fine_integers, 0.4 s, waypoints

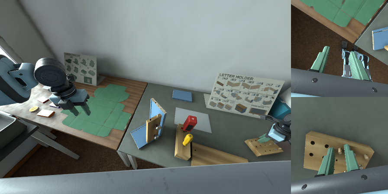R 334 -746 805, 0 0 -100, 54 -84 0, 22. L 406 272 1058, 0 1 -100, 0 -100 -1, 44. Base. Head -3 45. Camera 126 -4 1422, 71 -4 -70, -5 -100 0
33402,-74638,80540,-30126,-8895,-37,2201,40637,27195,105847,-31358,-68,53,4389,0,0,0,-519,7781

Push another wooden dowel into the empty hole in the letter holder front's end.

33422,-74628,80571,-30205,-8919,3,0,40638,27188,105827,-31348,-43,47,4389,13,9,1,-516,7782
